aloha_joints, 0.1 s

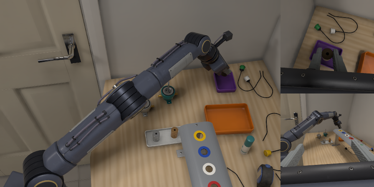R joints 4 6 3 103 65 86 62, 380 -66 313, -5 99 -9, 98 6 17, 110. L joints 36 48 -47 31 45 56 148, 529 774 98, 51 36 -78, 58 -82 0, 24. Torso joints 385. Base. Camera 469 -49 999, -19 56 -81, 96 29 -3
[0.633, 0.846, -0.824, 0.550, 0.786, 0.974, 2.577, 0.22, 0.067, 0.100, 0.047, 1.804, 1.128, 1.494, 1.082, 1.00, 0.385, 0.000, 0.000, 0.000]

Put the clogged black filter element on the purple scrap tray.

[0.645, 0.876, -0.816, 0.542, 0.792, 0.944, 2.583, 0.00, 0.068, 0.100, 0.047, 1.804, 1.128, 1.496, 1.082, 1.00, 0.385, 0.000, 0.000, -0.001]
